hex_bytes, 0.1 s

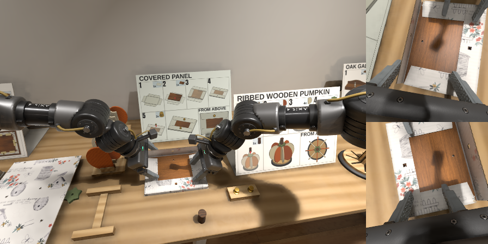R 43 527 383, -46 89 3, -12 -9 99, 59. L -106 514 410, 44 86 25, 12 21 -97, 100. Base. Camera 555, 0 62 79, 100 0 0

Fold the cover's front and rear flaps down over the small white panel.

8008008008008008007597F184C7FA7A184A7DE174800800800
